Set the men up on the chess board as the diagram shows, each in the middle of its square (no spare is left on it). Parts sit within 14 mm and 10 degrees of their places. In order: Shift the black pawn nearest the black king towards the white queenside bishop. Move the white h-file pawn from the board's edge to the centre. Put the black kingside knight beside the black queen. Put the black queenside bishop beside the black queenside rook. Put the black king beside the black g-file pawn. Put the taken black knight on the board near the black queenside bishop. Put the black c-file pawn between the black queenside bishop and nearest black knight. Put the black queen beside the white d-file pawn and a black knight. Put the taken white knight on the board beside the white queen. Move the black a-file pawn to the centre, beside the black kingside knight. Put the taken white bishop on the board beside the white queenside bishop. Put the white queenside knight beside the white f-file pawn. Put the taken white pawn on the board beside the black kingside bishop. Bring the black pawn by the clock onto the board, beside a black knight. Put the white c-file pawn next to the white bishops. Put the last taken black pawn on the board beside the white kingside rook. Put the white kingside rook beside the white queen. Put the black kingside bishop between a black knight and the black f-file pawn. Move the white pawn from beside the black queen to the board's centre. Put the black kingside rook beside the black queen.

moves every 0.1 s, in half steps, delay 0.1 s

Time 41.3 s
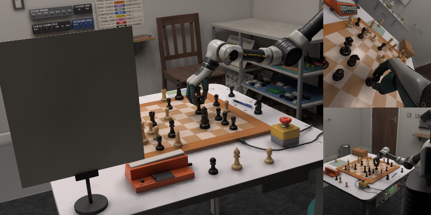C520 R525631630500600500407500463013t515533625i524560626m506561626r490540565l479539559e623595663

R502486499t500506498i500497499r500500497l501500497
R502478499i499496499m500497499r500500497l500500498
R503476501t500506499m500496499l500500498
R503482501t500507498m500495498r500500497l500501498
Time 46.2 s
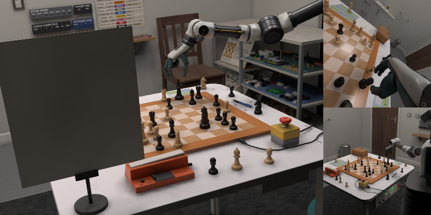C520 R508615681500600500402500480037t514521624i523573625m506573625r490540566l479539559e611574683

R502534499
R503546497
R503546497
R504536498
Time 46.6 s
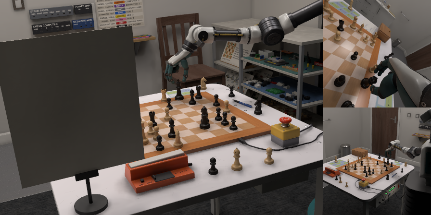C520 R508622681500600500402500480037t514521624i523573625m506573625r490540566l479539559e611575682

R502520499
R502510499
hold
hold
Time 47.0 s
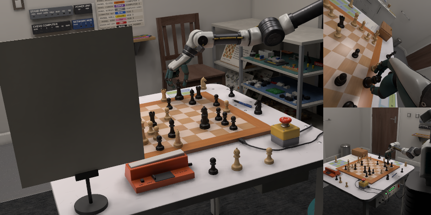C520 R507626681500600500402500480037t514521624i523573625m506573625r490540566l479539559e610575680

Rt501506500i500495500m501495500
Rt501512500i500489500m501489500
Rm500489500
Rt500507500i500492500
Rt500502499i500500499m500499500r500500499
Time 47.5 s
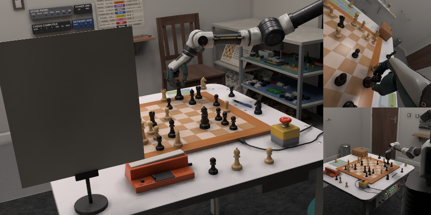C520 R507626681500600500402500480018t515531624i523563625m506563625r490540566l479539559e611575680

Rt500505498i500500499m500499499r500500497l500500497
hold
Rt500506499i500498500m500496499r500500497l501500497
R502494499t500504499r500500497l501501498
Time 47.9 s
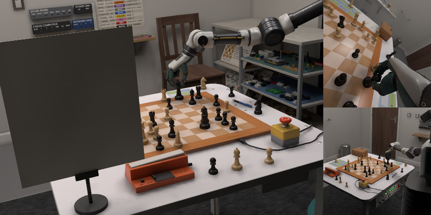C520 R507626681500600500402500480015t516533623i523563624m506563625r490540563l478539557e611575680

R502486499m500496499r500500497l501501498
R502478499i500498500l500501498
R504476500m500496498r500501498
R503478501l500501498
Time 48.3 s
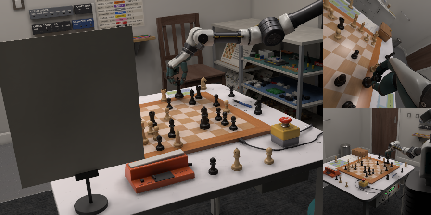C520 R507623681500600500402500480014t516533623i524561625m506562625r490540560l479540554e611575681

R503488501
Rt500504499r499501499
hold
hold
R503480497
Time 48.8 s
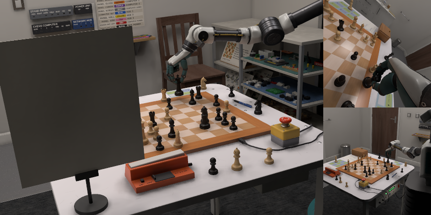C520 R507621681500600500402500480014t516533624i524561625m507562625r490541559l479541553e611575682

R507456492500498500500
R517436479500490500500
R527432463500482500500
R539440445500472500500
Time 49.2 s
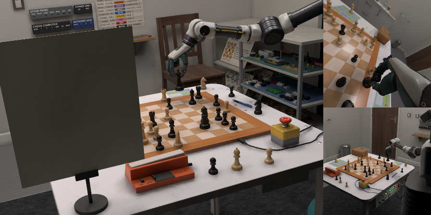C520 R509613679500600500403500477014t516533624i524561625m507562625r490541559l479541553e612575685

R548456432500464500500
R552474426497462499500
R551486424497462499500
R551496424499460498500
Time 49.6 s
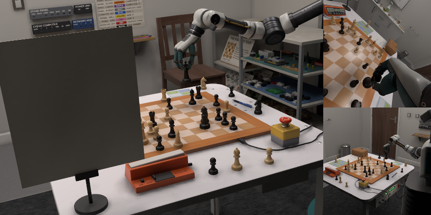C520 R518603665500600500411500455014t516533624i524561625m507562625r490541559l479541553e615577691

R551500424499460498500
R551500424499462498500
R551500424500462500500
R551500424498462501500
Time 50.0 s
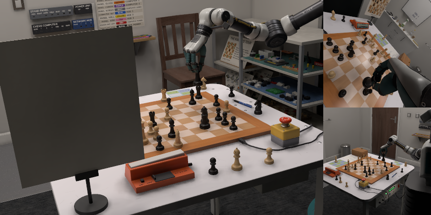C520 R528602649500600500428500431014t516533624i524561625m507562625r490541559l479541553e616580690

R552502426497462499500
R552502426499462498500
R550500427500462500500
R551500424500462500500
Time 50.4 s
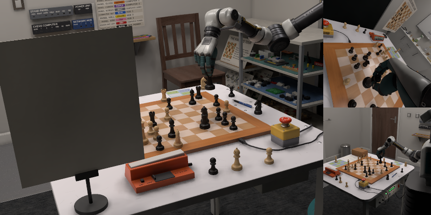C520 R539602633500600500450500413014t516533624i524561625m507562625r490541559l479541553e617584684

R549502425499462498500
R549512425499462498500
R550524427500464500500
R548546432500466500500
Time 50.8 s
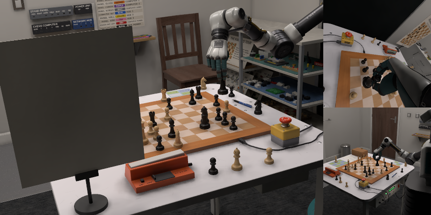C520 R551604614500600500480500402014t516533624i524561625m507562625r490541559l479541553e618590668

R543566439500468500500
R530576455500478500500
R519572474500488500500
R510558489500494500500
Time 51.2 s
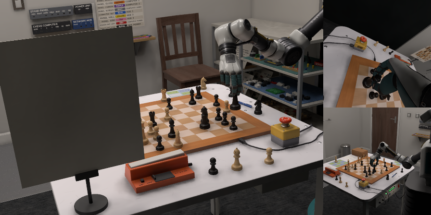C520 R558616603500600500499500400014t516533624i524561625m507562625r490541559l479541553e622595660

R505540498
R504524498
R504514498498500501500
R502506499
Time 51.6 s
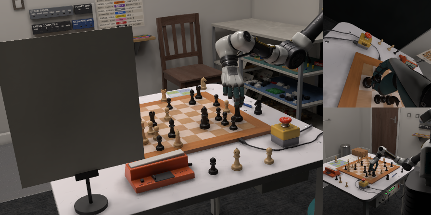C520 R559626602500600500502500400014t516533624i524561625m507562625r490541559l479541553e625597658

hold
hold
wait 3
R503502501
hold
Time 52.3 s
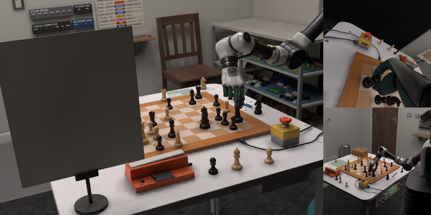C520 R559626602500600499502499400014t516533624i524561625m507562625r490541559l479541553e625597658

R502502499i499498499r500501499
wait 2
R502504499t500502500i500499500m500498499
Rt500501500i501500500m500500501r500499500
Rt500498500i500503500m500503500
Rt500496500i500505500m500505500
Rt500491500i500510501m500510500r500500502l500500502
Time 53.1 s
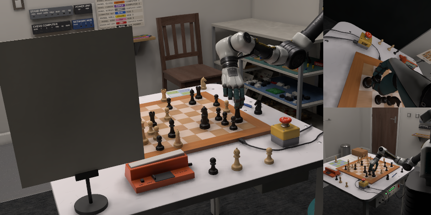C520 R559627602500600499502499400018t515531624i523563624m507564625r490541558l479541553e625597658

R502504499t500489500i500511501m500509500r500498503l500500503
Rt500492500i500507501m500505500r500498503l500500503
R502498499t500495500i500504500m500503500r500498503l501498503
R502484499r500500502l501498503
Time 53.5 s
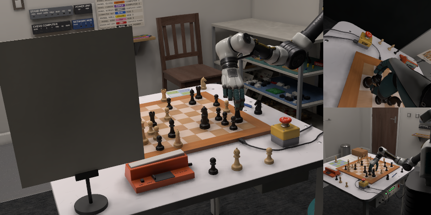C520 R559627602500600500502500400036t515521624i523573625m507572625r490539561l478541555e625597658

R503468501i500501500r500500502l500498503
R503450503500498500500r500500502l500500502
R510440508502496499500r500500502l500500502
R531446530500488500500
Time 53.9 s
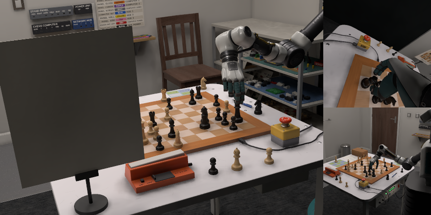C520 R560617603500600500504500400039t515520624i524574625m507574625r490539564l479539559e623595659

R552464551500482500500r500501501
R562482564500476500500r500501501
R566494567500474500500
R566508567499474498500
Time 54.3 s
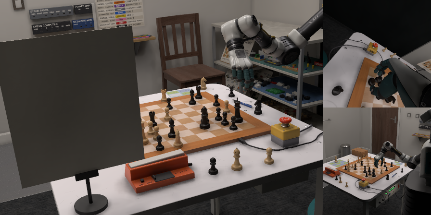C520 R571612615499600500519500402039t515520624i524574625m507574625r490540566l479539560e625595679

R564522563501476497500
R553544555501480497500
R544560544499484498500
R528556527499490498500
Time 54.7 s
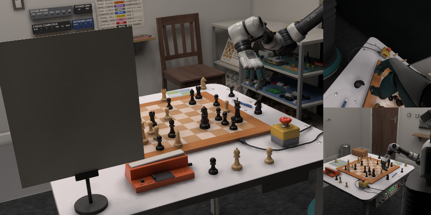C520 R582618626500600500533501406039t515520624i524574625m507574625r490540566l479539560e628591696

R514542511
R505530502500498500500
R502520499
hold
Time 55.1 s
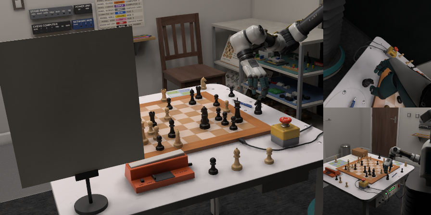C520 R585627629500600500536500407039t515520624i524574625m507574625r490540566l479539560e633592700

R502504499
hold
hold
R499516498
R499530498
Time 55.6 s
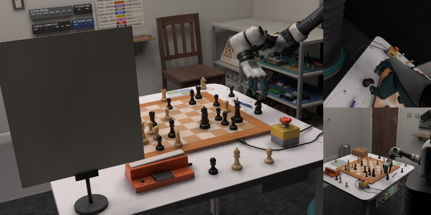C520 R584628629500600500536500407039t515520624i524574625m507574625r490540566l479539560e633593700

R502538499
R504538498
R502532499
R502520499
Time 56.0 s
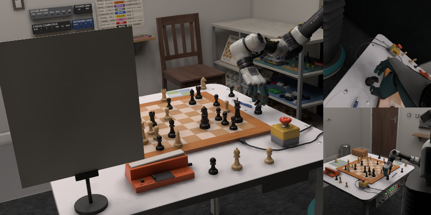C520 R585636628500600500536500407039t515520624i524574625m507574625r490540566l479539560e636597697

R500510500
hold
hold
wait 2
Rt500504500i500495500m500496500
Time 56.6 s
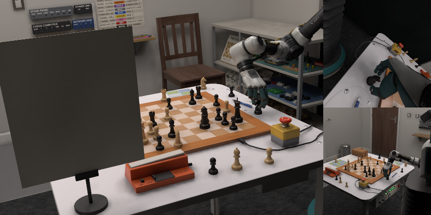C520 R584637629500600500536500407039t515520624i524574625m507574625r490540566l479539560e636598696

hold
Ri500495500m500496500
Rt500503500i500495500m500496500
Ri500495500m500496500
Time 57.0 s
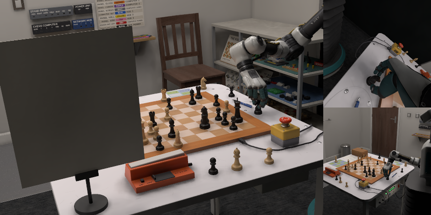C520 R584637629500600500536500407030t516524624i524568625m507569625r490540566l479539560e636598696

Rt499503500i500495500m500496500
Rt499503500i500495500m500496500
Rt500503500i500495500m500496500
Rt500503500i500495500m500496500
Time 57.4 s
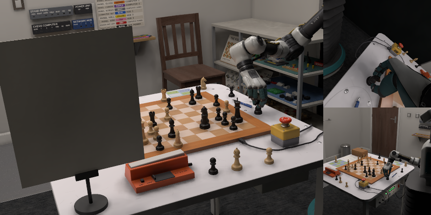C520 R584637629500600500536500407021t515527624i524562625m507564625r490540566l479539560e636598696

Rt500503500i500495500m500495500
Rt500503500i500495500m500495500
Rt500504500i500495500m500495500
Ri500494500m500495500
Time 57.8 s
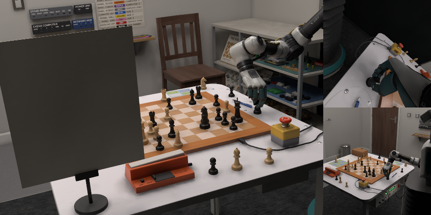C520 R584637629500600500536500407013t515530624i524557626m507559625r490540566l479539560e636598696

Rt500501500i500497500m500495500
Rt500499500i500500499m500495500
Rt500501500i499499499m500497500
Rt501506499i499495499m499499499r500500499l500500499
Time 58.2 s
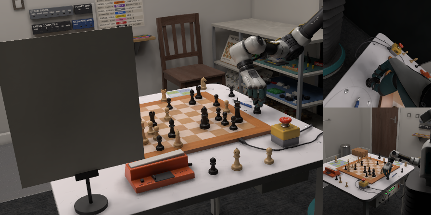C520 R584637629500600500536500407010t515529624i524555626m507553625r490540566l479539560e636598696

Rt501510498i499494499r500500497l501500497
Rt501508498
R502498499m500498499r500500497
R502494499i499494498r500500497l500500498
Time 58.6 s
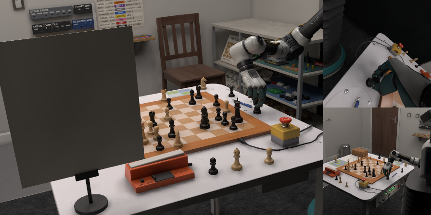C520 R584636629500600500536500407008t514531624i524554626m506554625r490540563l479539557e636597697

R502486499l500500498
R502480499
R502478499r500501498l500501498
R501482497
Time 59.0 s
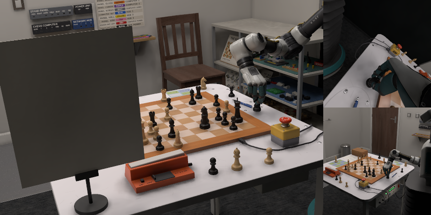C520 R584633629500600500536500407007t514531624i525553626m506554625r490540561l479539555e635596698

R501490497
hold
Rr499501499
hold
R500498500
R498482501
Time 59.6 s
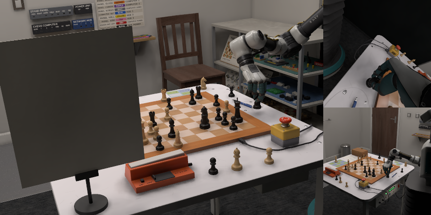C520 R584631628500600500536500407007t514531624i525553626m506554625r490541559l478540554e634595698

R491462500500502500500
R470448501500510500500
R445444505500516500500
R424456506500522500500
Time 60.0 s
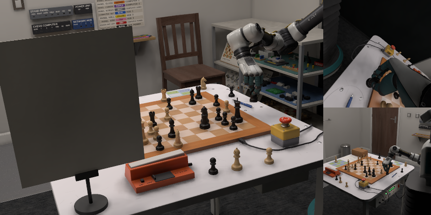C520 R579622629500600500532500405007t514531624i525553626m506554625r490541559l478540554e631591699

R407470509500526500500
R402486507500528500500
R399496509500528500500t502509498i498494498r500501499l500501499
R399504509501530502500t502510498m500497499l500501498
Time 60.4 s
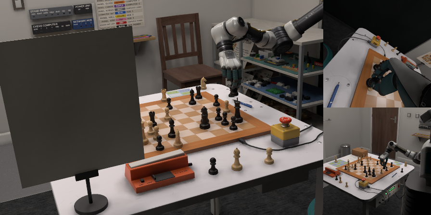C520 R556616631501600499510499401007t514531624i525553626m506553625r490541559l478541554e621587687

R399512509501530502500i498493498r500501498
R407524507501526502500r500501498
R417536507501524502500l500500499
R445550505503516503500
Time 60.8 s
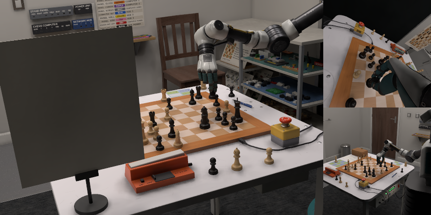C520 R536621634502600499490499401007t515531625i525553626m506553625r490543557l478541552e612581672

R469558503503510503500
R485552500
R497538499
R502524499
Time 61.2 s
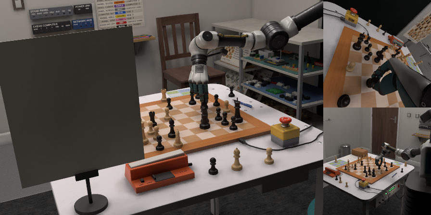C520 R531631634501600500485500401007t515531625i525553626m506553625r490543556l478541551e610577665

R503516501
hold
hold
hold
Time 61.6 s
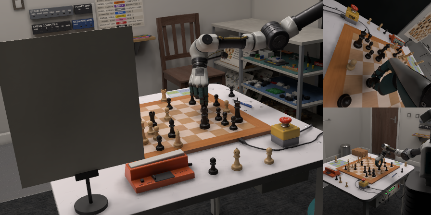C520 R531633634500600500485500401007t514531625i525553626m506553625r490543556l478541551e610577664

R504506498t501505499i499497499m500499500
Rt501500500i500499500m500499500
R504506498t500498500i500502500m500502500
Rt500496500i500506501m500504500
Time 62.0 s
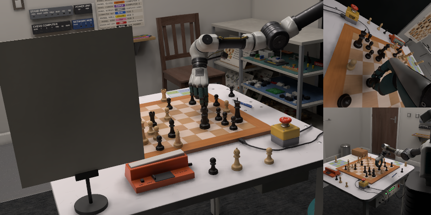C520 R531633634500600500485500401008t514530625i525554627m506554625r490543556l478541551e610577664

Rt500491500i499514499m500514500r500499502l500500501
Rt501485499i499524497m500518500r500498504l501499504
Rt501490499i499518497m500514500r500499503l501499503
R502498499t501502500i500504499m500502500r500499506l501498505
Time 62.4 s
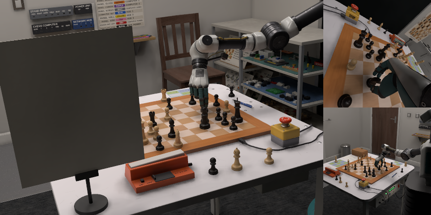C520 R531634634500600500485500401035t514519624i524569625m506568625r490541559l478541554e610578664

R503484501t500499500i500504501m500506500l500500503
R507466506t500499500r500499505l500500503
R517458519t500497500r500500502l500500502
R529460535r500500502
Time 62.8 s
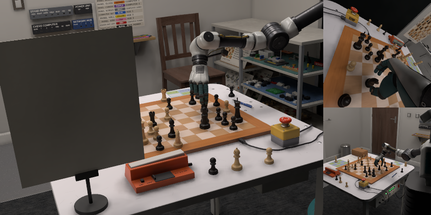C520 R532629635500600500485500401043t515518624i524575626m506575625r490540564l478540558e610579666

R547474555498500501500
R559488568l501500501
R555500558
R537506538
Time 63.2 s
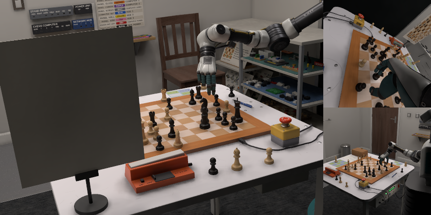C520 R542624647499600500485500401045t515517624i524576626m506576625r490540566l478539559e618584688

R520512520
R510512508
R506508504
hold
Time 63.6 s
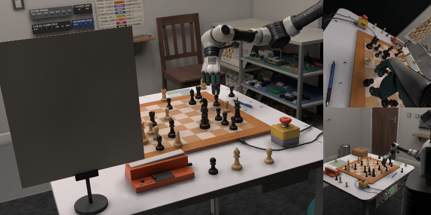C520 R546626651500600500485500401045t515517624i524576626m506576625r490541566l479539559e622582698

hold
hold
R502516499t500505500i500494500m500495500
R502528499
R502532499t500505500m500495500
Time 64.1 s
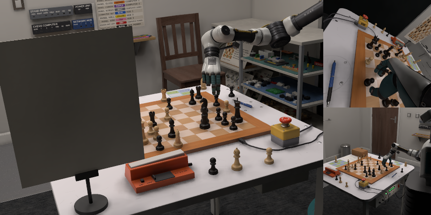C520 R546627651500600500485500401043t515518624i524575626m506576625r490541566l479539559e622583698

R502526499t500505500i500494500m500495500
R502518499t500504500i500494500m500495500
R502510499t500504500i500494500m500495500
R500506500t500505500i500494500m500495500
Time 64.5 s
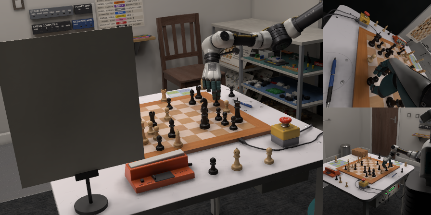C520 R546633651500600500485500401029t515524624i524567626m506569625r490541566l479539559e623585696

Rt500505500i500494500m500495500
R502504499t500505500i500494500m500495500
Rt500505500i500494500m500495500
Rt500505500m500495500
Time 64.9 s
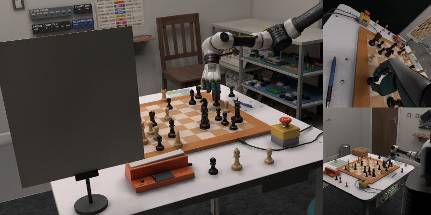C520 R546634651500600500485500401016t515530625i524559626m506562625r490541566l479539559e623586696

Rt500505500m500495500
Rt500503499i500497499m500499499
R502500499t501507497i499495498m500498498r500500499l500500499
R502498499t501509497i499494498m500497498r500500497l500500497
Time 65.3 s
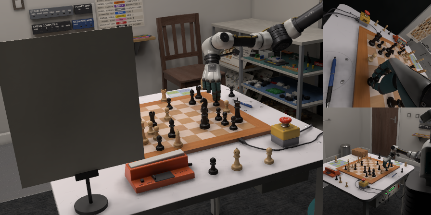C520 R546634651500600500485500401011t515532625i524557626m507559626r490541566l479539559e623585696

R502494499
R502486499t501509498m499496499r500500497
R502478499m499495498r500500497l501501498
R502478499i499495498l501501498
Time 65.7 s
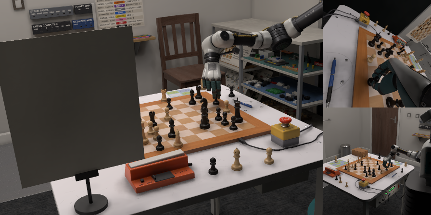C520 R546632651500600500485500401009t515533624i524556626m506559625r490540563l479540556e623585696

R502482499t501509497r500500497l501501498
R502490499t501510497r500500497l500500498
Rl500500498
Rr500501497l500500498
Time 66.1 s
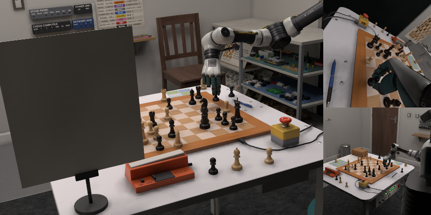C520 R546628651500600500485500401008t515534624i524555625m506558625r490540559l479540553e623583698

Ri498495498m500495498l500501498
R500500500500502500500t501511497
R495494498500506500500r500501499
R485488496500512500500
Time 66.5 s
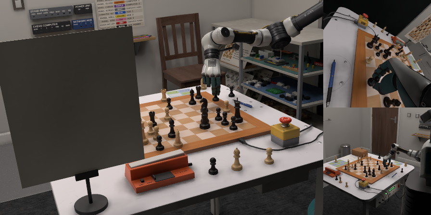C520 R545628651500600500483500401008t515534624i523555625m506558625r490541557l478541551e622583698

R475488494500520500500i499494498r499501499
R468492493500526500500r499501499
R463498491500530500500t501512496m500494498
R461500491503532501500
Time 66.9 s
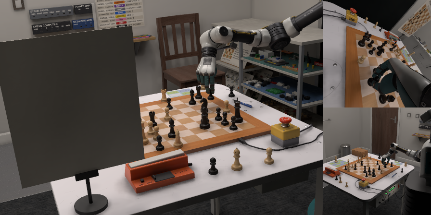C520 R538626649501600499466500406008t515534624i524555625m506559625r490542556l478542551e621584693

R461504491503534501500
R461508491501532502500
R465518490501528502500
R470526492501524502500
